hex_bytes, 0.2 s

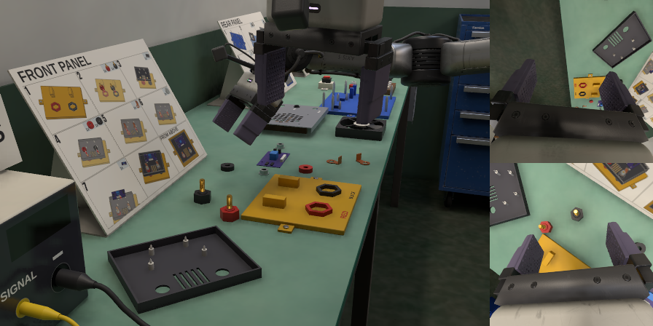R -20 272 934, -56 78 -28, -40 4 91, 94. L 71 116 501, -1 100 5, -84 -4 55, 94. Camera 410, 0 34 94, 100 0 0

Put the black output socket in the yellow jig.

86C7B58308008017900008017FF800800800800000
